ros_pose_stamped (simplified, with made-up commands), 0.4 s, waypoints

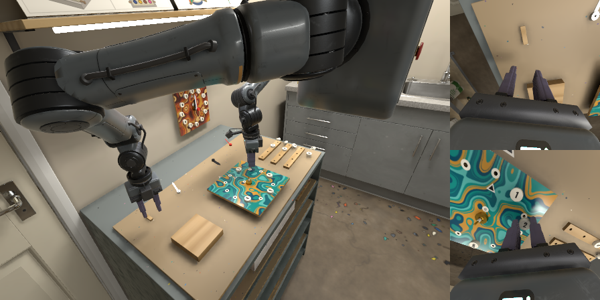R 335 -90 83, -1 0 -100, 63 -78 -1, 23. L 451 338 104, 0 0 -100, -36 -93 0, 36. Base. Camera -86 584 633, 55 -66 -52, -79 -61 -7
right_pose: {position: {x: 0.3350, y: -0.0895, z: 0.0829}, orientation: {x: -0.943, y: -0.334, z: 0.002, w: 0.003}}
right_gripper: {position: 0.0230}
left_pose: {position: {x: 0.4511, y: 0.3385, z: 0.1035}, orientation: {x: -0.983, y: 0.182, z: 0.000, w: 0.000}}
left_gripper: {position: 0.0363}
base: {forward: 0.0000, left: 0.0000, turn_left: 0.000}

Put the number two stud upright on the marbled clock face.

right_pose: {position: {x: 0.3384, y: -0.0838, z: 0.0742}, orientation: {x: -0.945, y: -0.326, z: 0.003, w: 0.002}}
right_gripper: {position: 0.0001}
left_pose: {position: {x: 0.4509, y: 0.3379, z: 0.1033}, orientation: {x: -0.983, y: 0.182, z: 0.000, w: -0.001}}
